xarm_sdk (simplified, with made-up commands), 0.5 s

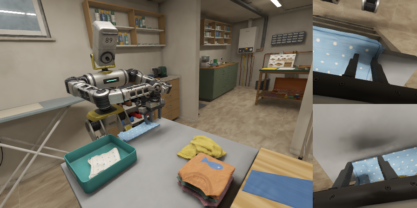R 436 84 89, -8 0 -100, -4 -100 0, 59. L 317 125 15, 7 0 -100, 3 100 0, 29. Base. Camera 1044 -481 460, -69 66 -31, 71 70 -7
right.set_servo_cartesian([436.3, 83.8, 89.1, 179.9, 4.8, -2.6])
right.set_gripper_position(459)
left.set_servo_cartesian([317.4, 124.9, 15.1, 180.0, 4.3, 178.2])
left.set_gripper_position(228)
base.move(0.0, 0.0, 0.0)

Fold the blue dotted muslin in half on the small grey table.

right.set_servo_cartesian([431.4, 110.9, 82.2, 179.8, 5.9, -1.8])
left.set_servo_cartesian([310.0, 130.2, 23.1, 179.9, 4.3, 178.2])
left.set_gripper_position(308)
base.move(-0.1, 0.0, 0.0)
